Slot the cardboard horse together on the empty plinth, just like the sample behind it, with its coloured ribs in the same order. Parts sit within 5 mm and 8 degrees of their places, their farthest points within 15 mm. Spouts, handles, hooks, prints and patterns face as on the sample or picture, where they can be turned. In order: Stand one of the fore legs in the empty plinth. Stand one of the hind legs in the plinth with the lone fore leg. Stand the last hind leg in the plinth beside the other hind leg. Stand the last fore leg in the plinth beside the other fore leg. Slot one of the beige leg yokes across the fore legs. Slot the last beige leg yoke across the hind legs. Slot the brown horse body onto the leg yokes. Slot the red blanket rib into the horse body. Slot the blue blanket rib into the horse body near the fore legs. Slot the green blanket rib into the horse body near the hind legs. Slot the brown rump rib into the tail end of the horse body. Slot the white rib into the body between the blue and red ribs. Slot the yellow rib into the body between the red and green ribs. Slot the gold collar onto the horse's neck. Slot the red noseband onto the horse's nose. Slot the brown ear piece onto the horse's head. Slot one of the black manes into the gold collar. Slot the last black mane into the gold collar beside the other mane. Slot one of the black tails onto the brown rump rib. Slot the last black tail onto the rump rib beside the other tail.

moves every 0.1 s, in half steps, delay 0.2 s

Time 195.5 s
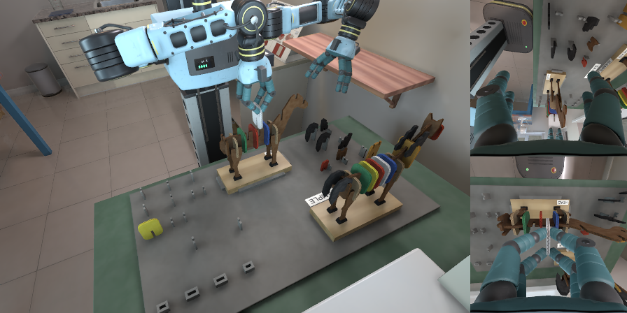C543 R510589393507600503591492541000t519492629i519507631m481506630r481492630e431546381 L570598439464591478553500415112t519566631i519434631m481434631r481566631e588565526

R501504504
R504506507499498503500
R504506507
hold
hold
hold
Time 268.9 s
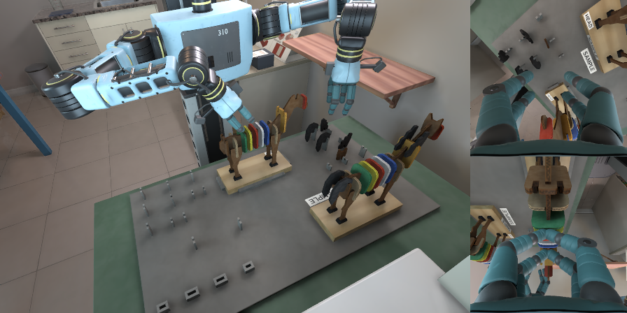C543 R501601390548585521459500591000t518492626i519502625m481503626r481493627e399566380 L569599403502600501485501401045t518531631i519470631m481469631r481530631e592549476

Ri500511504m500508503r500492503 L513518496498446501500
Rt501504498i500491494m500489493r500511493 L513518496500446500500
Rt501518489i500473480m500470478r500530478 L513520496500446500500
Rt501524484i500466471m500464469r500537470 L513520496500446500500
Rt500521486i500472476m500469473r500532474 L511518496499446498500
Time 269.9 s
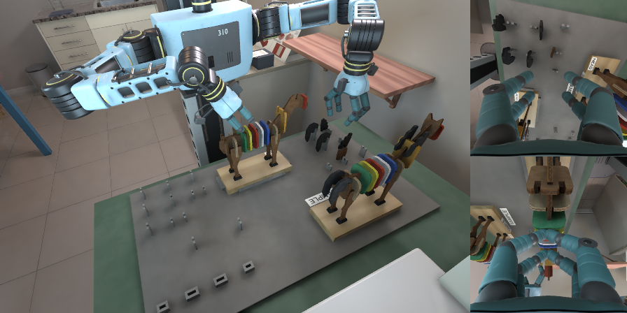C543 R502601390548585521459500591000t518492626i519501624m481503625r481494626e399566380 L574607401501600501555500417045t518531631i519470631m481469631r481530631e592552475

Rt500516491i500478484m500475480r500527480 L513518496500446500500
Rt500510495i500485490m500482487r500519487 L513518496499446498500
Rt500504499i500494497m500490494r500511494 L513518496499446498500
Rt500497502i500502501m500499499r500502499 L513520496499446498500
Rt500491504i500511505m500508503r500492503 L513522496500446500500
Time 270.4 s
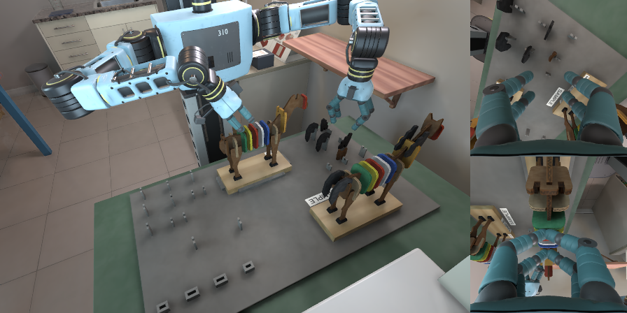C543 R501601390548585521459500591000t518492626i519502624m481503626r481493627e399566380 L577610400501600502581500442045t518531631i519470631m481469631r481530631e592552474

Ri500511504m500508503r500492503 L513524496500448500500
Rt501504498i500491494m500489493r500511493 L513526496500448500500
Rt501518489i500473479m500470477r500530477 L513528496500446500500
Rt501524485i500466472m500464469r500537470 L513532496500446500500
Rt500521487i500472477m500469474r500532474 L512538498500446500500
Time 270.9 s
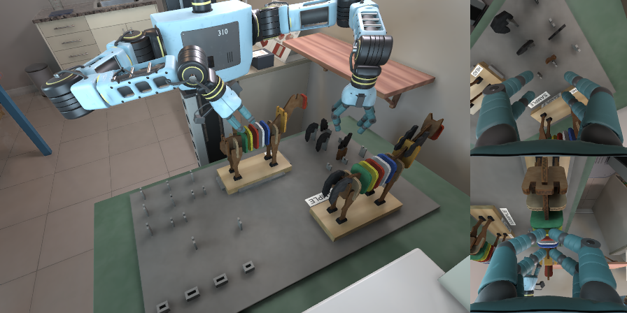C543 R501600390548585521460500591000t518490627i519505625m481505626r481492627e399566380 L580615399501600502597500474045t518531631i519470631m481469631r481530631e592553473

Ri500472478m500469474r500532475 L512546498499448498500
Rt500521488m500469475 L512554498499450498500
Rm500468475r500533475 L509570497499454498500
Ri500472478m500468474 L509580497500462500500
Rr500533474 L506578498500474500500
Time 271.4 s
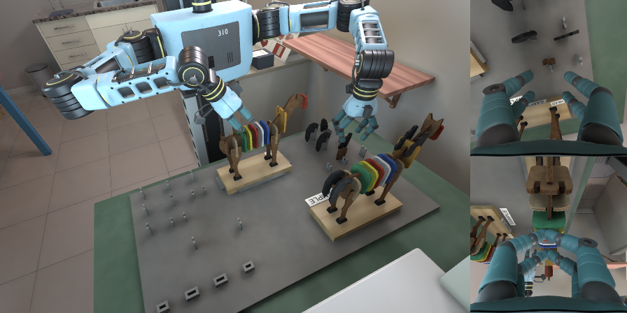C543 R502601390548585521459500591000t518492626i519501623m481503625r481494626e399566380 L583624398500600502600499510045t518531631i519470631m481469631r481530631e592556472

Rt500516492i500479485m500475481r500527481 L502564499e496514489
Rt500510496i500486491m500482488r500519488 L500540500e497508491
Rt500504499i500494497m500490494r500511494 L499520503
Rt500498501i500503501m500499499r500502499
Rt500491504i500512505m500508503r500492503
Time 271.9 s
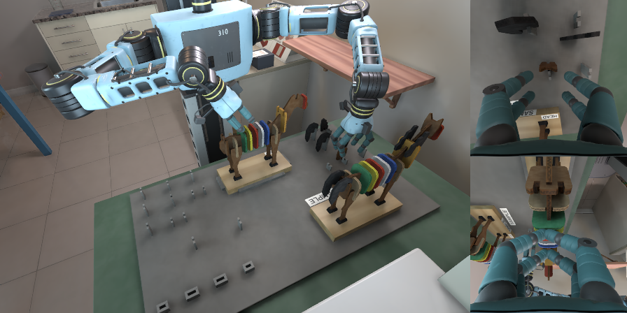C543 R501600389548585521459500591000t518491627i519501624m481503626r481493627e399566380 L584636398500600503597499524045t518531631i519470631m481469631r481530631e591560470

Rm500508503r500492503
Rt501504498i500491495m500489493r500511493
Rt501518489i500473479m500470477r500530477
Rt501524484i500465471m500464469r500537469
Rt500521487i500471476m500469474r500532474
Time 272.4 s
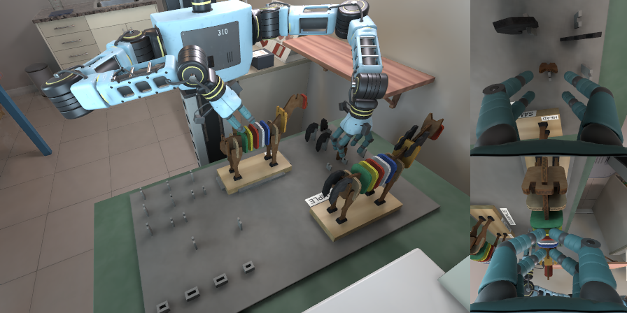C543 R501600390548585521460500591000t518490627i519505626m481505626r481492627e399566380 L584637398500600502597499524045t518531631i519470631m481469631r481530631e591560470

Ri500472478m500469475r500532475
Rt500521488
Ri500472478m500468475r500533475
Ri500471477m500468474
Ri500472477r500533474
Rt500516491i500478483m500474480r500527480
Rt500511495i500485490m500481487r500520487
Rt500505498i500493496m500489493r500512493
Rt501498502i500502501m500498499r500503499
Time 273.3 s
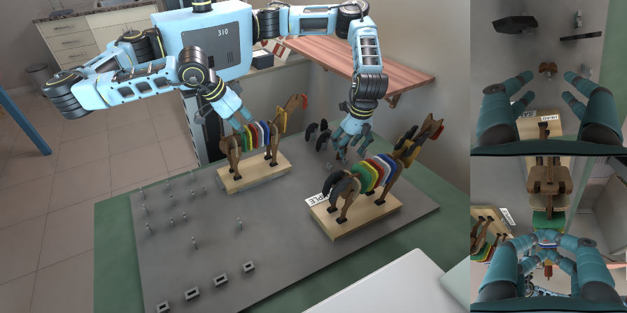C543 R502601390548585521459500591000t518492626i519501624m481503626r481494627e399566380 L584637398500600502597499524045t518531631i519470631m481469631r481530631e591560470

Rt501492504i500511505m500508503r500493503
Rt501494503i500507503m500505502r500496502
Rt500506496i500488492m500486490r500514490
Rt500519488i500471477m500469475r500532475 L498504501
Rt500522485i500468472m500466470r500534471 L496512501498500501500
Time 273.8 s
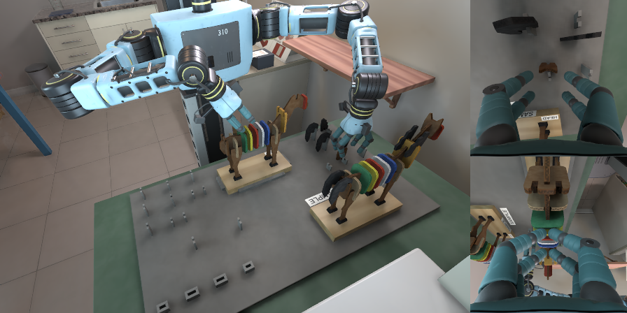C543 R501600390548585521459500591002t518489628i519507627m481508628r481489628e399566380 L584637398500600502597499524045t518531631i519470631m481469631r481530631e591560470

Rt500521488i500472477m500469474r500532475 L496520501496500499500
Ri500472478m500469475r500532475 L497526503
Rm500468475 L497528503
Rt501521488i500472478 L499526503
Rt501522487i500471477m500468474r500533474 L498518501
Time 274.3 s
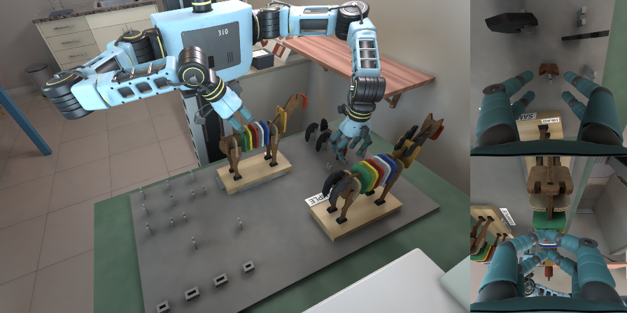C543 R502601390548585521459500591000t518492626i519501624m481503625r481494626e399566380 L583640398500600501597500524045t518531631i519470631m481469631r481530631e592561470

Rt501521487i500472477
Rt500516490i500477482m500474479r500528479 L498504501
Rt500511494i500484489m500481486r500521486
Rt500505498i500492495m500489493r500513493 Lt500495500i500505500m500505500r500495500
Rt500498501i500501500m500498498r500503498 L499498503
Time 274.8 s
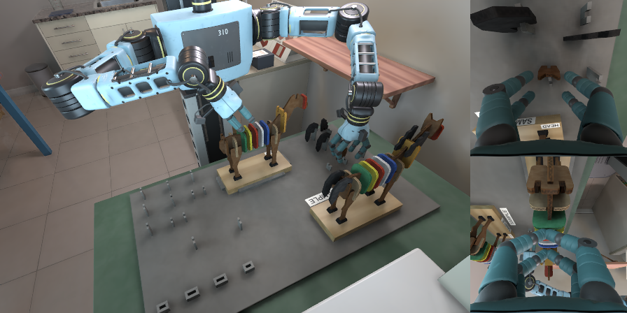C543 R502601390548585521459500591000t518492626i519502624m481503626r481493626e399566380 L583643398500600501597500524045t518531631i519470631m481469631r481530631e591563469

Rt500492503i500510504m500507502r500494502 Li500505500
Rt500491504i500511505m500508503r500492503 Lt500495500i500505500m500505500r500495500
Rt501502500i500495497m500493496r500507496 L498498501t500495500i500505500m500505500r500495500
Rt501516492i500476484m500474482r500526482 Li500505500m500505500r500495500
Rt501524484i500466471m500464469r500537470 Lt500496500i500505500m500505500r500495500
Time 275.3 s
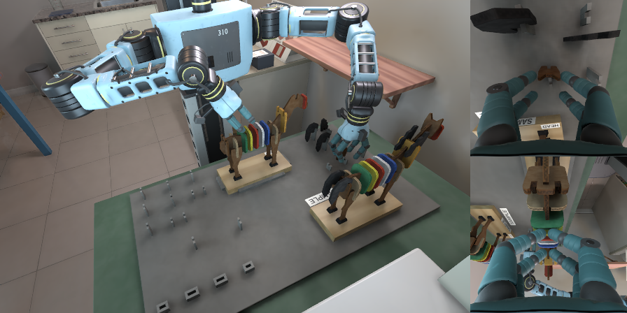C543 R501600390548585521459500591004t518488628i519508627m481509628r481488628e399566380 L583643398500600501597500524033t518524631i519475631m481475631r481525631e591563470

Rt500521486i500471476m500468473r500532474 Lt500501500i500500499m500505500r500495500
Rt500521487i500472477m500469474 Lm500505500r500495500
Rt500521488i500472478m500469475r500532475 Lm500505500r500495500
Rm500468475r500533475 Lm500505500r500495500
Ri500471478 Li500499500m500505500r500495500
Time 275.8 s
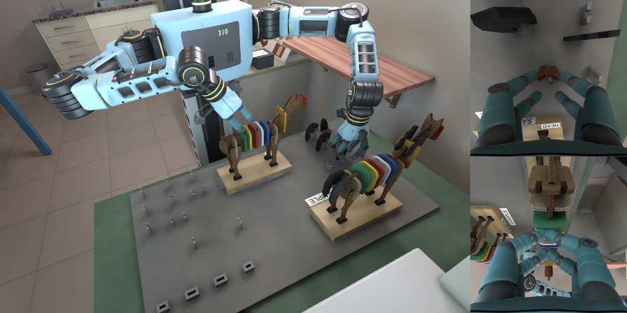C543 R502601389548585521459500591000t518492626i519501623m481503625r481494625e399566380 L583643398500600501597500524031t518524631i519476631m481482631r481518631e591563470

Ri500472477m500469474r500533474 Lm500505500r500495500
Rt500517490i500477482m500473479r500528479 Lm500505500r500495500
Rt500511494i500484489m500480486r500521486 Lm500505500r500495500
Rt500505498i500492495m500488493r500512493 Lm500505500r500495500
Rt501499501i500501500m500497498r500503498 Lm500505500r500495500
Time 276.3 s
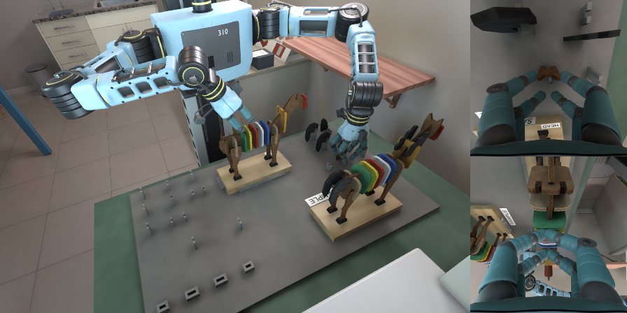C543 R502601390548585521459500591000t518492626i519501624m481503626r481494627e399566380 L583643398500600501597500524032t518524631i519476631m481489631r481511631e591563470

Rt501493503i500510504m500507502r500494502 Lm500505500r500495500
Rt501491504i500512505m500509503r500492503 Lt500494499i500508499m500507497r500493497
Rt500502499i500495497m500493495r500508495 Lt500481493i500528489m500525484r500475484
Rt500515491i500476483m500474481r500527481 Lt500498500i500500501m500503500r500498500
Rt500524484i500466471m500464469r500537469 Lt500488496i500518494m500519490r500481490
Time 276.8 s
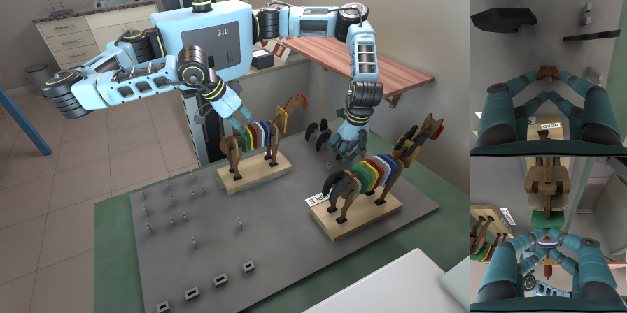C543 R501600390548585521459500591003t518489628i519508627m481509628r481488628e399566380 L583643398500600501597500524029t518522631i519477631m481494631r481506631e591563470

Rt500521487i500471476m500468474r500532474 Lt500477490i500535482m500534476r500467476
Ri500472478r500532475 Lt500468483i500546469m500542461r500457461
Rt501521488 Lt500470484r500458461
Ri500472478m500468475r500533475 Lt500470484i500546469m500542461
Ri500471477m500468474 Li500546468r500458461
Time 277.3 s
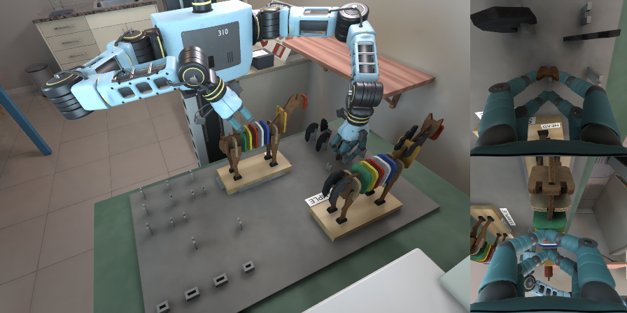C543 R502601390548585521459500591000t518492625i519501624m481503625r481494625e399566380 L583643398500600501597500524025t518519630i519478631m481496631r481505631e591563470

Ri500472477m500469474r500533474
Rt500517491i500477482m500474479r500528479
Rt500511495i500484489m500481486r500521486
Rt500505498i500492495m500489493r500512493
Rt500499501i500501500m500497498r500503498
Rt500492503i500510504m500507502r500494502
Rt500491504i500511505m500508503r500492503
Rt500502500i500495497m500493496r500508496
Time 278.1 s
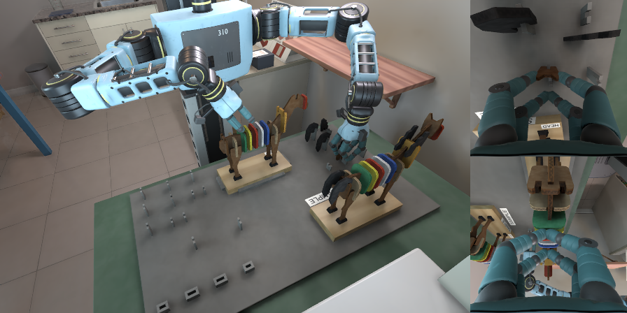C543 R502600390548585521459500591000t518491626i519503625m481504626r481492627e399566380 L583643398500600501597500524025t518519629i519478631m481496631r481505631e591563470

Rt500515492i500477484m500474482r500527482
Rt501524484i500466471m500464469r500537469 L500500500
Rt501521486i500471476m500468473r500532473
Rt501521488i500472478r500532475
Rt500521488m500468474
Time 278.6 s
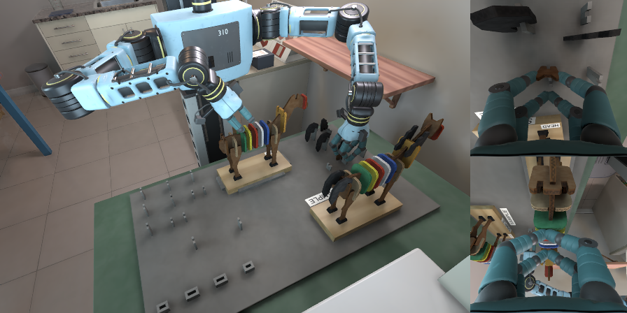C543 R502601389548585521459500591000t518492625i519501623m481503625r481494626e399566380 L584643398500600501597500524025t518519629i519478631m481496631r481505631e591563470

Ri500472478r500533474
Rt500522487m500468474
Rt500521487
Rt500516491i500479484m500475481r500526481 L499496503
Rt500510495i500486491m500482488r500519488 L499482503
Rt501504499i500494497m500490494r500511494 L498464501
Rt501498501i500503501m500499499r500502499 L496436501500502500500
